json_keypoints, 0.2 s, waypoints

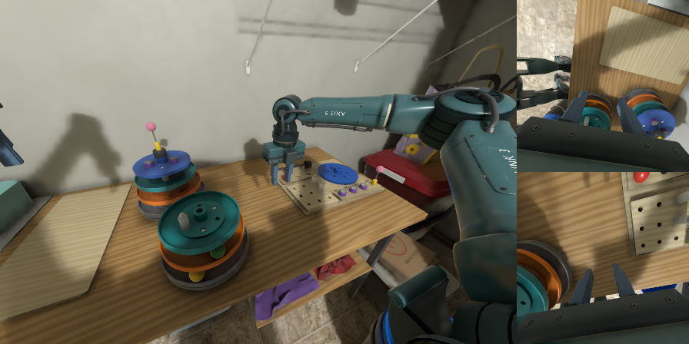R 493 -259 158, 1 1 -100, 1 -100 -1, 36. L 461 253 330, 0 -1 -100, 100 0 0, 54. Base. Camera 112 -33 463, 78 -31 -54, -37 -93 0
{"right": {"points": [491.9, -259.9, 277.7, 492.6, -231.1, 157.9, 493.0, -286.8, 157.4]}, "left": {"points": [461.0, 253.6, 450.4, 498.2, 252.6, 330.5, 424.2, 252.8, 330.3]}, "base": [0.0, 0.0, 0.000]}

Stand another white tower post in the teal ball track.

{"right": {"points": [501.8, -310.3, 267.1, 502.6, -282.0, 147.2, 502.9, -337.7, 147.0]}, "left": {"points": [461.3, 253.5, 450.7, 498.4, 252.6, 330.7, 424.5, 252.8, 330.6]}}
